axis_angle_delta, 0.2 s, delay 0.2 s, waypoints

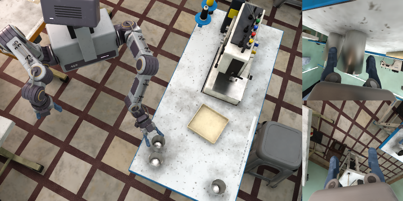R 355 -234 375, 0 0 -100, 0 100 0, 72. L 535 173 63, 81 22 -54, -26 97 0, 72. Camera 907 -31 1429, -39 18 -90, 37 93 2

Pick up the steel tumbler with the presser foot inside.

right position: 0.0 0.0 0.0
left position: 1.3 0.5 -1.1; rotation: -0.13 0.18 0.98 0.3
